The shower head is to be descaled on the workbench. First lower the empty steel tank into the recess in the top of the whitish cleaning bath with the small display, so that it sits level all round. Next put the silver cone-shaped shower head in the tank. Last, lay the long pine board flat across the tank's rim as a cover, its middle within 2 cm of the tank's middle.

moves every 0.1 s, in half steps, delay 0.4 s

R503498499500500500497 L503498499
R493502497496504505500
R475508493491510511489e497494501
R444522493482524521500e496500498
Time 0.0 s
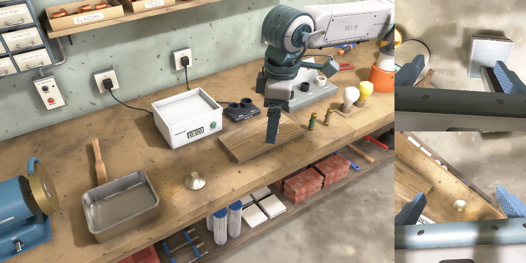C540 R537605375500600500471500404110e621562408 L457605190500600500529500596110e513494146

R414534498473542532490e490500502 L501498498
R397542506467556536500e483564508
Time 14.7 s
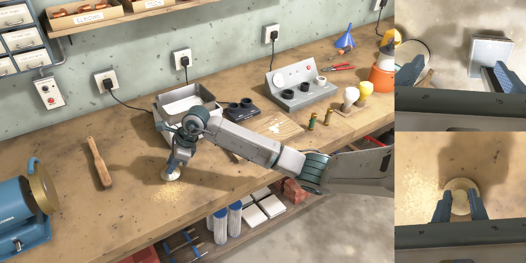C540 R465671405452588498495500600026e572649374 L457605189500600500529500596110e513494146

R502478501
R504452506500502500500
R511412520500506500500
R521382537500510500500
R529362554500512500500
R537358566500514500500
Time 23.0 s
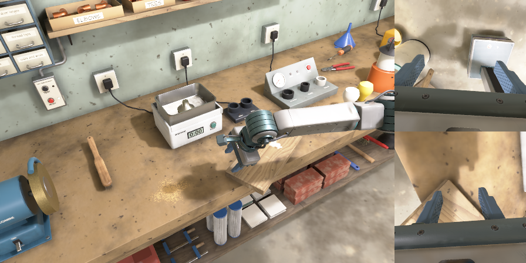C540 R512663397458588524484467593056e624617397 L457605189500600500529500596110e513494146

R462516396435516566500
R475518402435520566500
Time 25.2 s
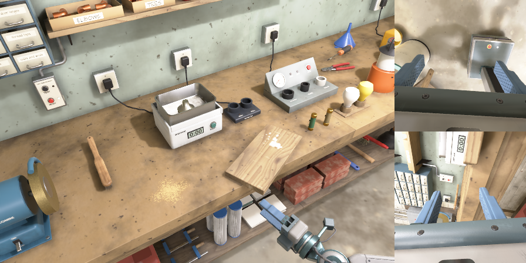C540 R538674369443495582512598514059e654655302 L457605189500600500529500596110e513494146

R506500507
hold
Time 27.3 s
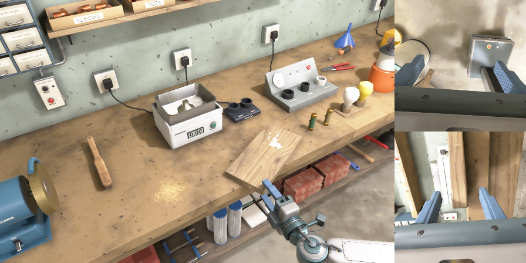C540 R539676389462500593500600500059e647659321 L457605189500600500529500596110e513494146

hold
hold
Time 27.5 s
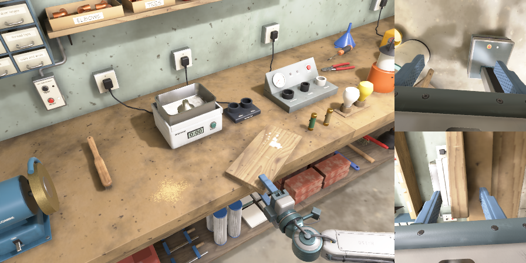C540 R538676392462500592500600500059e646659324 L457605190500600500529500596110e513494146

hold
R502498501500500500460
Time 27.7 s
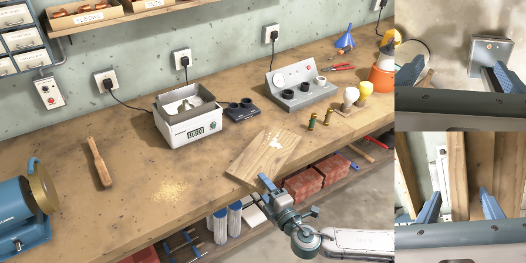C540 R538676392462500592500600500059e646659325 L457605189500600500529500596110e513494146

hold
hold
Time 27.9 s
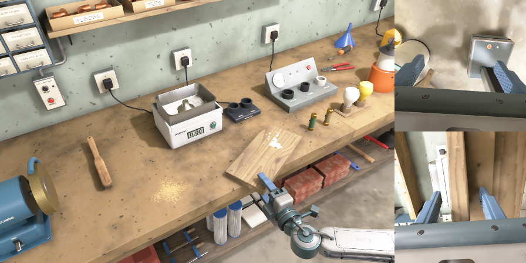C540 R538676392462500592500600500051e646659325 L457605189500600500529500596110e513494146

R497476501
R491452507500502500500
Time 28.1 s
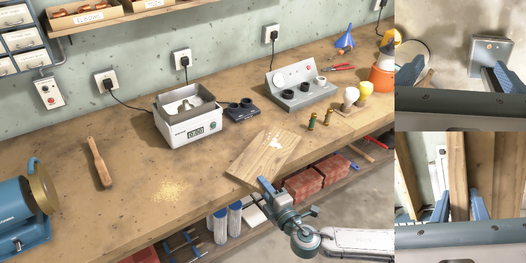C540 R538676393462500592500600500024e646659325 L457605189500600500529500596110e513494146

R465420520502508501500
R440400533506514501500
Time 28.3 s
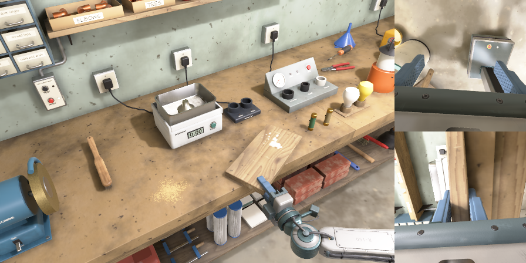C540 R538676393462500592500600500024e646659325 L457605189500600500529500596110e513494146

R413390545506518501500
R398390554507518499500
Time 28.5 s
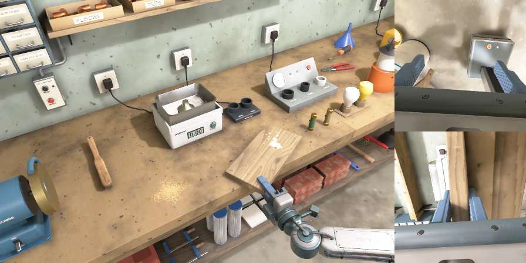C540 R537675393462501592500600499024e646659326 L457605189500600500529500596110e513494146

R390394559507516499500
R390398564507516499500
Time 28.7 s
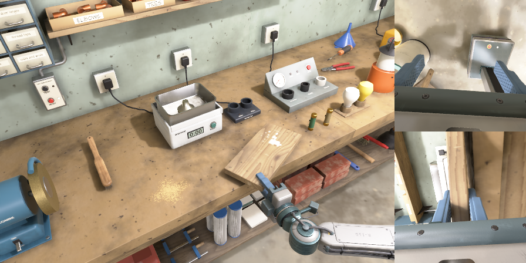C540 R533667395466502594499600498024e642661329 L457605190500600500529500596110e513494146

R389402566506516501500
R388406567504516500500
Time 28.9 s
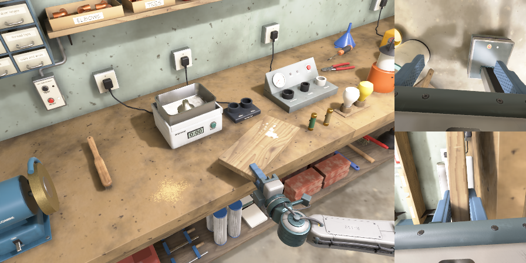C540 R528661398470502595499600498024e631665333 L457605189500600500529500596110e513494146

R385412570505516498500
R383420576505516498500
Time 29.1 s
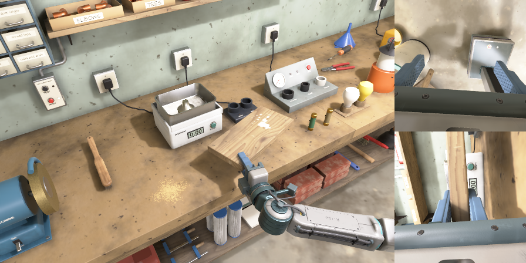C540 R516651405475501597499600499024e618668337 L457605190500600500529500596110e513494146

R380434581505516498500
R377448584504516500500
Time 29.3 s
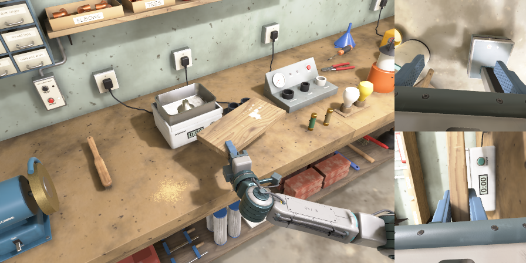C540 R509646409479501598499600499024e604669341 L457605190500600500529500596110e513494146

R375462588503514499500
R374472590503514499500
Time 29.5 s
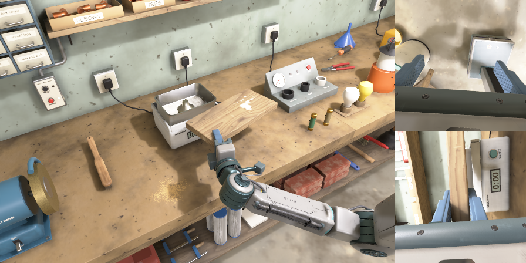C540 R500639415484501599499600499024e589669345 L457605190500600500529500596110e513494146

R379486589501514498500
R387498586503514497500
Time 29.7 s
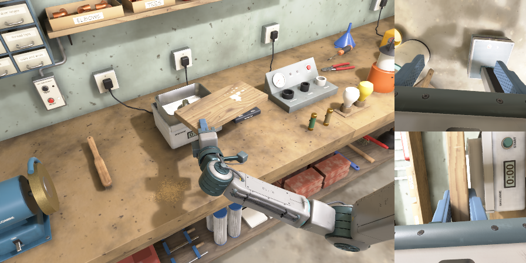C540 R490634421488500599499600500024e575666347 L457605189500600500529500596110e513494146

R407520573503512497500
R431536555503510497500
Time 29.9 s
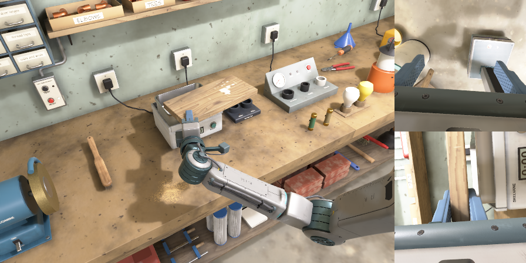C540 R480632429493501600499600499024e562661350 L457605190500600500529500596110e513494146

R460546533
R483544514
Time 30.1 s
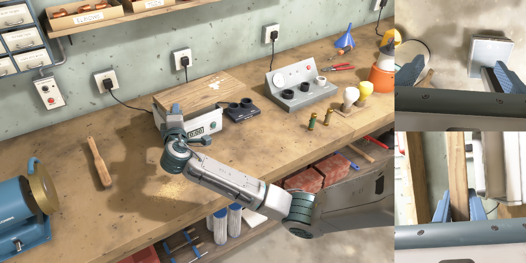C540 R470631436497501600498600499024e550655352 L457605190500600500529500596110e514494146

R497532503
hold
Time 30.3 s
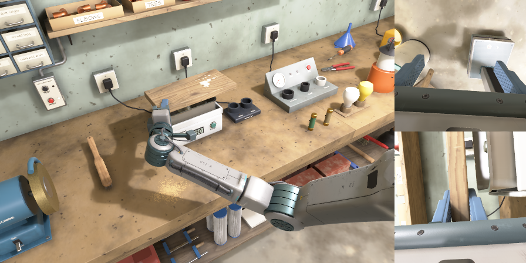C540 R462632443501501600499600499024e542650353 L457605190500600500529500596110e514494146

hold
hold
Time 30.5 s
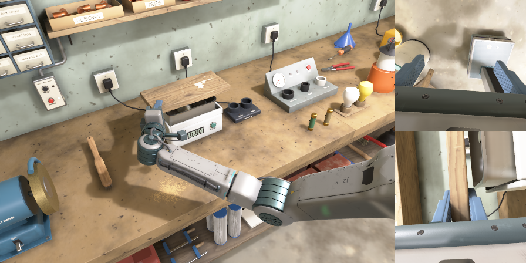C540 R458636446503502600499600498024e539648353 L457605190500600500529500596110e514494146

hold
hold
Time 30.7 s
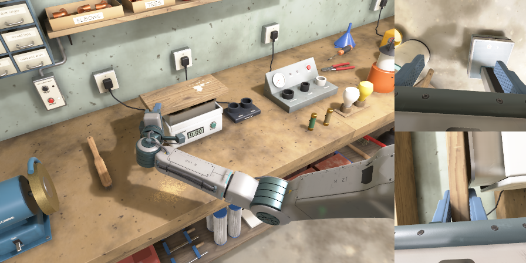C540 R458639446503500600500600500024e539648353 L457605189500600500529500596110e514494146

R503500499500500500522
hold
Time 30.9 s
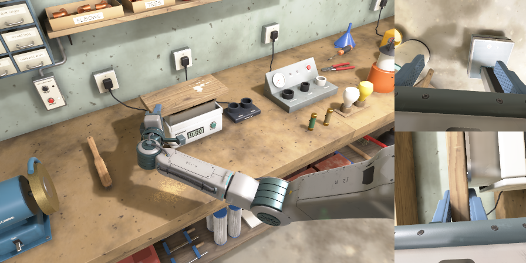C540 R458640446502500600500600500024e539648353 L457605189500600500529500596110e514494146

hold
hold
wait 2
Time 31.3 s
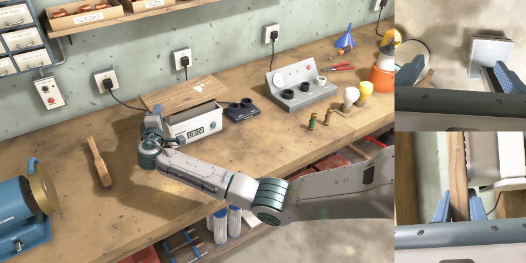C540 R458640446502500600500600500024e539648353 L457605189500600500529500596110e514494146

R502496490
R502496470
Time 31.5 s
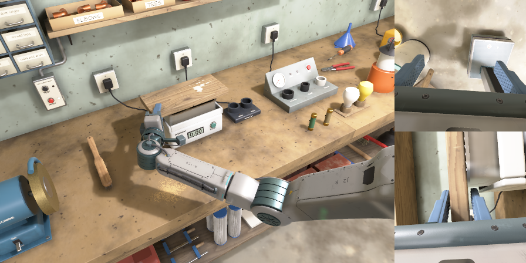C540 R458640446502500600500600500046e539648353 L457605189500600500529500596110e514494146

R502496444
R500498419
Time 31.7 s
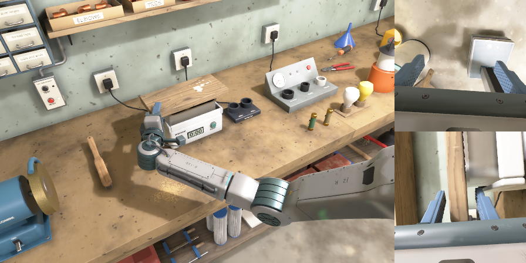C540 R458640446502500600500600500046e539648353 L457605189500600500529500596110e514494146

R500496404
R499498402
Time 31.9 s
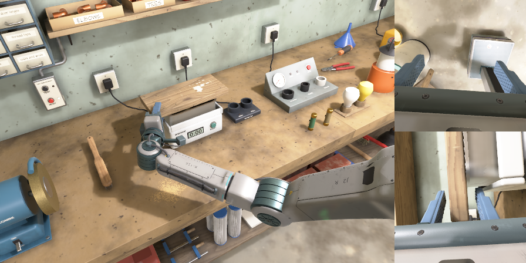C540 R458640444502500600500600500046e539648352 L457605189500600500529500596110e514494146

R500496413
R502498429
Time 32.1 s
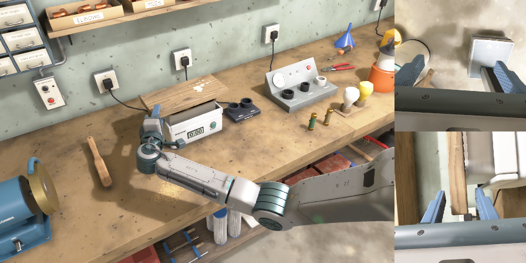C540 R458640437502500600500600500046e540651349 L457605189500600500529500596110e514494146

R502496451
hold
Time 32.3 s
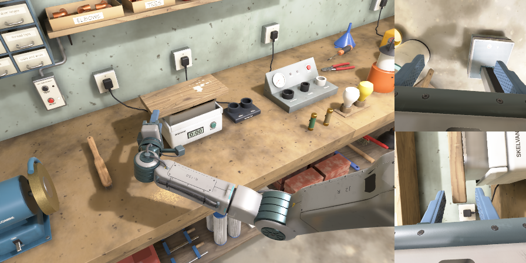C540 R457640429502500600500600500046e540653343 L457605189500600500529500596110e514494146

hold
hold
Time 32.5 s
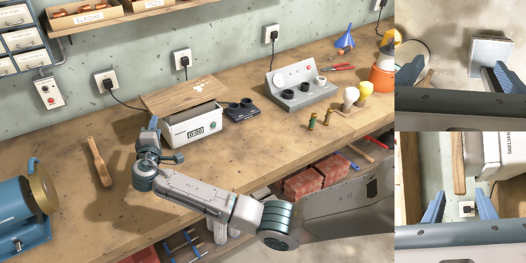C540 R457640424502500600500600500046e541655339 L457605189500600500529500596110e514494146

hold
hold
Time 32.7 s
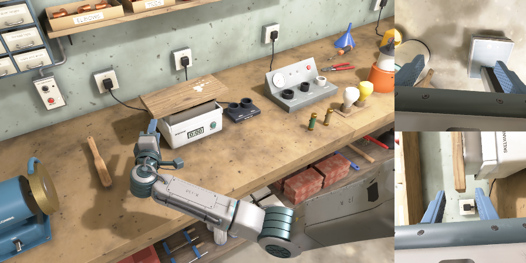C540 R457640421502500600500600500046e541656337 L457605189500600500529500596110e514494146

hold
hold
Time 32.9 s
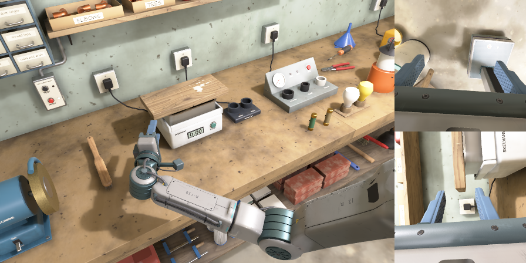C540 R457640421502500600500600500046e541656336 L457605189500600500529500596110e514494146

hold
hold
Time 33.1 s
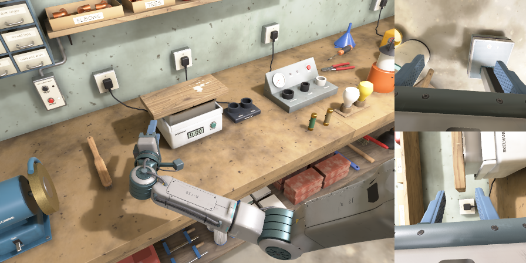C540 R457640421502500600500600500046e541656336 L457605189500600500529500596110e514494146

hold
hold
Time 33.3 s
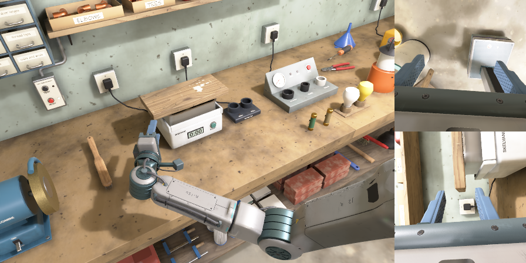C540 R457640421502500600500600500046e541656336 L457605189500600500529500596110e514494146

hold
hold
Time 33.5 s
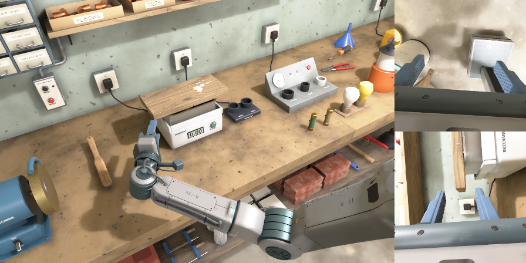C540 R457640421502500600500600500046e541656336 L457605189500600500529500596110e514494146

done
